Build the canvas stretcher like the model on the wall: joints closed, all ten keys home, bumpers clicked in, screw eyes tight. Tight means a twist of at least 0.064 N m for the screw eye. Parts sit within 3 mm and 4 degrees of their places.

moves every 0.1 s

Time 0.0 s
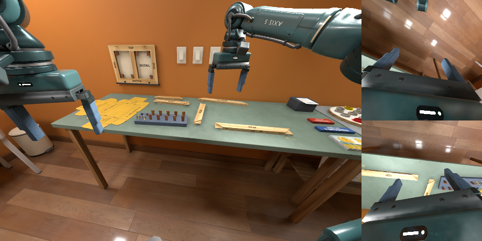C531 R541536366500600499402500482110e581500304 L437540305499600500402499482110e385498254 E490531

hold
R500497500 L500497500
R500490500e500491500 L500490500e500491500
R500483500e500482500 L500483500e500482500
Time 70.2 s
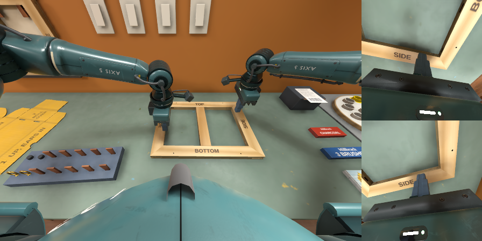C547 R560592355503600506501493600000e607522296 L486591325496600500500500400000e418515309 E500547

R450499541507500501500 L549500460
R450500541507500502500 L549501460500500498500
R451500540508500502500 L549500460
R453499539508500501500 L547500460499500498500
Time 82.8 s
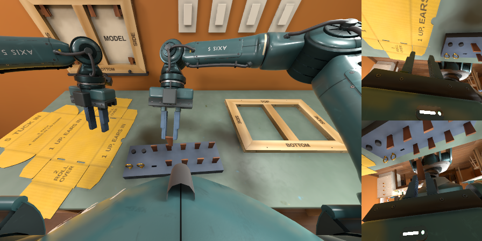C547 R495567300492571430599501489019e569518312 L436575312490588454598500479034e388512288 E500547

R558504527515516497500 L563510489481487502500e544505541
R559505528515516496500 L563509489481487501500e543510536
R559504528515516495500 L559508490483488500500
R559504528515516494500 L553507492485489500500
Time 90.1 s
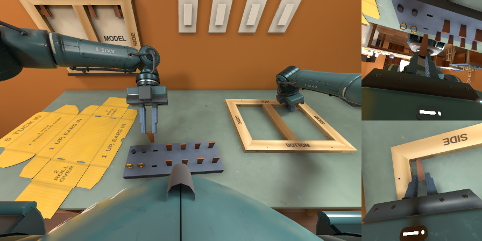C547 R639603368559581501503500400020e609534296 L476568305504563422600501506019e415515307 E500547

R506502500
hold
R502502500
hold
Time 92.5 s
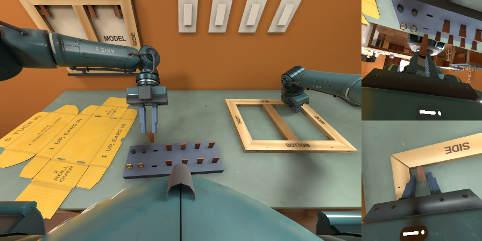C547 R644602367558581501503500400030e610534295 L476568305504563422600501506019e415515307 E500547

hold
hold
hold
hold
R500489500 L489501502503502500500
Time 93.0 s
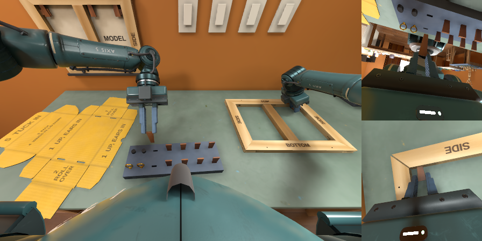C547 R644602367558581501503500400021e610534295 L476568305504563422600501506019e415515307 E500547

R500478500 L476502504507504500500
R499467500 L462502506511507500500
R498463499500499500500 L453503508514509500500
R494463497500498502500 L444503510517511499500
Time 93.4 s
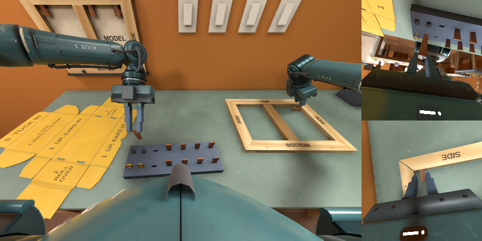C547 R643591367558581502503500400021e611529293 L462569308497573432600501497019e405512302 E500547

R486466494500496504513 L439503511518512498500e459493468
R469476488499491509500 L437502511519513498500
R454487482498487513500e518487474 L437502512519513497500
R444496477497484516500e518492474 L438502512519513496500
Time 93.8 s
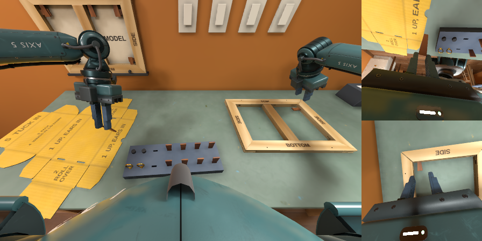C547 R632580363548588507515500401034e617523285 L436571312491589455598500480019e387512287 E500547

R438500475496482517500e515497478 L438502512519513496500
R435502473495482517500e512501482 L438501512518513495500
R435503472494482517500e508502488 L439501512517512494500
R435502472492481517500e505501492 L444501511516511493500
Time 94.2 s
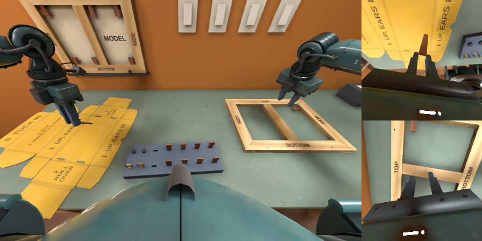C547 R605580352524597511540500408034e623522277 L410571317493598480593499462019e372520266 E500547

R435502471491481517500e501502499 L450500510515510494500
R436502471490482516500e498500503 L460500508512509495500
R436502470489482515500 L471500506508506496500
R436501470488481514500 L484500504504503498500
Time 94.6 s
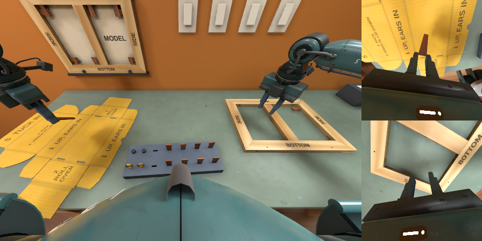C547 R579580339500600501562500422034e622522277 L394572320500600498587499451019e366529253 E500547

R436501469486481514500
R437500469485482513500
R437500469485482512500
R437499468485481511500e476500529
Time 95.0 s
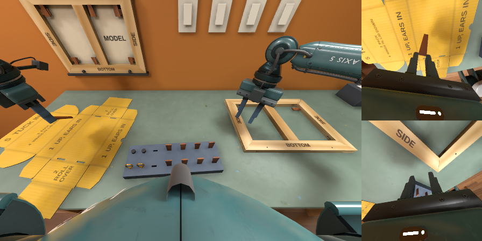C547 R556580328486597482579500438034e616522286 L392571320500600499587500450019e366529252 E500547

R438499468484481510500e470499532
R439499468484482509500
R440499469483482508500
R441498469483482506500
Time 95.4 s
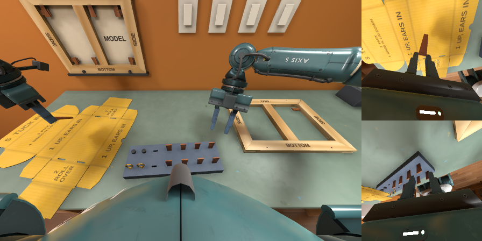C547 R528579313483587453594500465034e602524300 L392572320500600499587499450019e366529252 E500547

R442498469482482505500
R443497469482482504500
R445497469483483503500
R447499471484484502500
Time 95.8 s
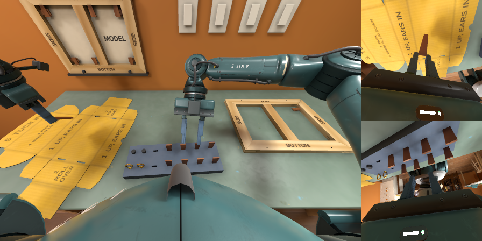C547 R504578300494571430600499491034e578530312 L392572320500600499587499450019e366529252 E500547

R453503474485485501500
R468511483490490500500
R484518491495495500500
R496514498
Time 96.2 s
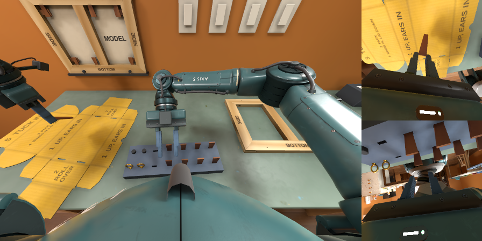C547 R490582292506559419600500507034e559537316 L392572320500600499587499450019e366529252 E500547

R499506500
hold
hold
R501500500500500500500
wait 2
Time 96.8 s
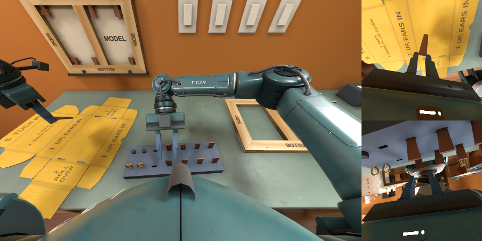C547 R490583292506559419600500507034e558538316 L392572320500600499587499450019e366529252 E500547

hold
R500508501499500500495
R500515502499501500500
R500518501
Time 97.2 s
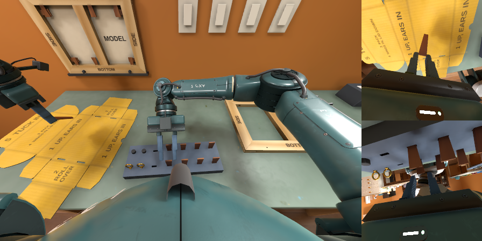C547 R490586292505558419600500506029e558540316 L392572320500600499587499450019e366529252 E500547

R500516500
R500510500
hold
hold
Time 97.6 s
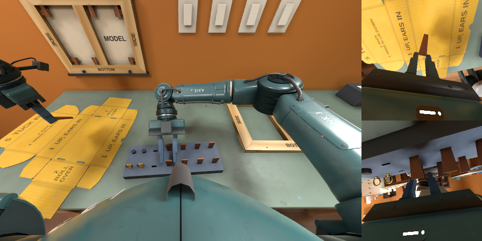C547 R490591292505558419600500506029e558543316 L392572320500600499587499450019e366529252 E500547

R500500500500500501471
hold
hold
hold
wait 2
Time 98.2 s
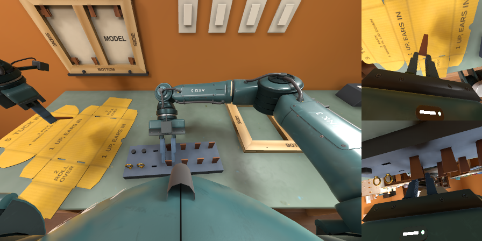C547 R490591292504558419600501506019e558543316 L392572320500600499587499450019e366529252 E500547

R500489500
R501477500
R502467501500499500500
R504463502501498500500e502474500
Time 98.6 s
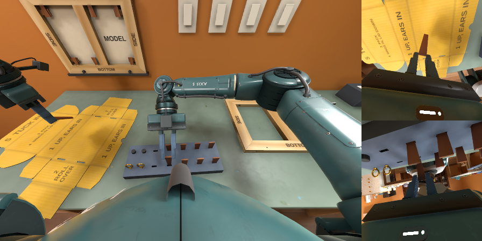C547 R490583293505558419600501506019e559539316 L392572320500600499587499450019e366529252 E500547

R510464507504496500500e505472499
R518469512508493500500
R531480522513487502500
R543490532518482504500e521470494 L500500500
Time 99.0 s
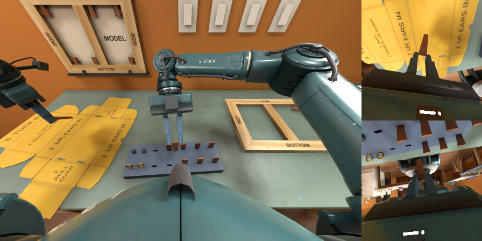C547 R498570298512567427599501517019e563527315 L392572320500600499587499450019e366529252 E500547

R551501539521479506500e527461489
R554508542523477507500e534466486
R555511543523476509500e543482485
R554512544522476512500e551495483
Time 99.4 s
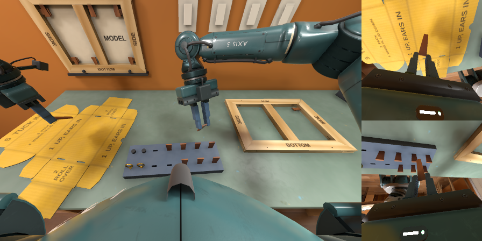C547 R517572313522586453590501544019e577515310 L392572320500600499587499450019e366529252 E500547

R552512543521476514500
R551511543520476515500
R550510542518476517500
R550510542516476519500
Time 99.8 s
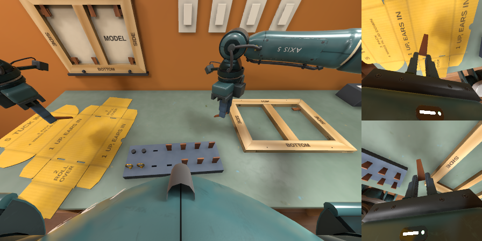C547 R539576331512598487570501572019e601519299 L392572320500600499587499450019e366529252 E500547

R549509541514476520500
R548508540513476521500
R548508538511476522500
R547508537510476523500
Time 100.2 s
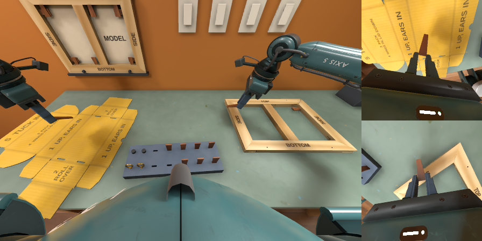C547 R561581350478597507537502593019e618529285 L392572320500600499587499450019e366529252 E500547

R544509534507477522500
R541510531505479521500
R534518525503482518500
R526527519502486514500
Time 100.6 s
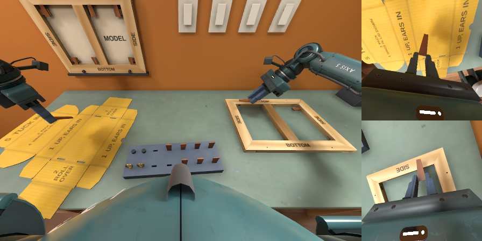C547 R577584362450586504511501599019e618538286 L392572320500600499587499450019e366529252 E500547

R516532512502491508500
R507530506501496503500
R502520502
hold
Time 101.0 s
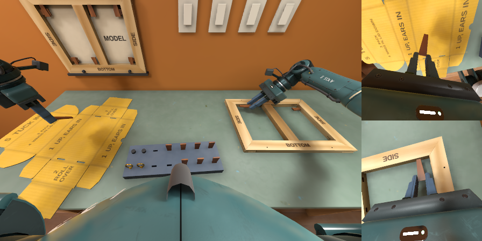C547 R583597366441581500500500600019e613544291 L392572320500600499587499450019e366529252 E500547

R500501500
hold
hold
R500506503500501501509
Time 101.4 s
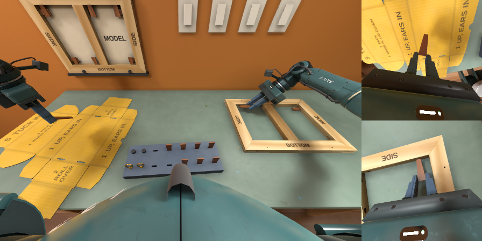C547 R583598366441581500500500600019e613544291 L392572320500600499587499450019e366529252 E500547

R500511506
R498513505
R496511502500501500509
R495507501
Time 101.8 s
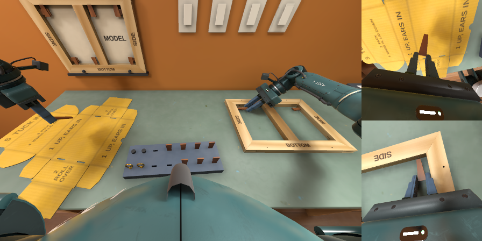C547 R582602368440580501502500600020e611547293 L392572320500600499587499450019e366529252 E500547

R494503500
R492502500
R492502500
R495502500
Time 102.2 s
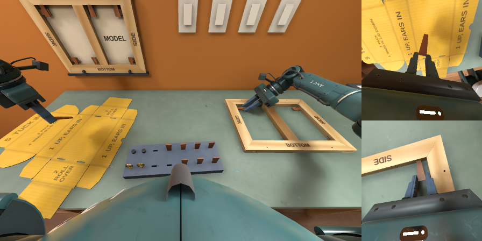C547 R580602368440580501502500600020e611547293 L392572320500600499587499450019e366529252 E500547

hold
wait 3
R494501499500499500500
R490500498
R490500499
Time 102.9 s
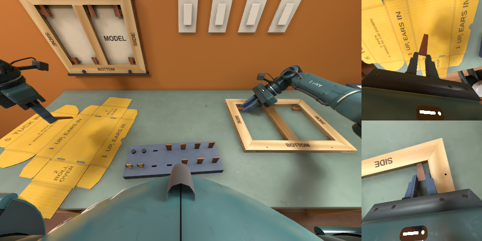C547 R577602368440580501501500600020e611547293 L392572320500600499587499450019e366529252 E500547

R494500500
R497500500
hold
hold
hold
